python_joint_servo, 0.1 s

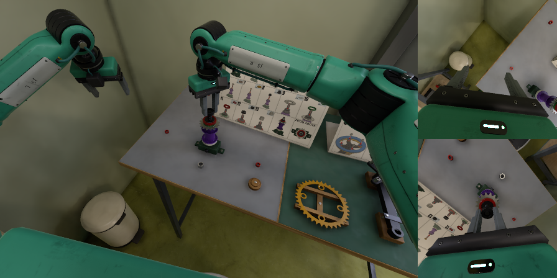R joints 94 0 -85 73 -88 97 -148, 599 113 188, -1 -1 -100, -65 76 -1, 27. L joints 65 65 -45 109 -110 104 54, 583 436 223, 32 12 -94, 35 -94 0, 86. Torso joints 684. Base. Camera 134 19 560, 67 14 -73, 20 -98 0
right.servo_j([1.638, 0.007, -1.477, 1.277, -1.534, 1.693, -2.579])
right.gripper.move(0.027)
left.servo_j([1.143, 1.140, -0.779, 1.911, -1.924, 1.813, 0.939])
left.gripper.move(0.086)
torso.move(0.684)
base.move(0.000, 0.000, 0.000)

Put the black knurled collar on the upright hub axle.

right.servo_j([1.634, 0.008, -1.479, 1.280, -1.536, 1.689, -2.578])
right.gripper.move(0.000)
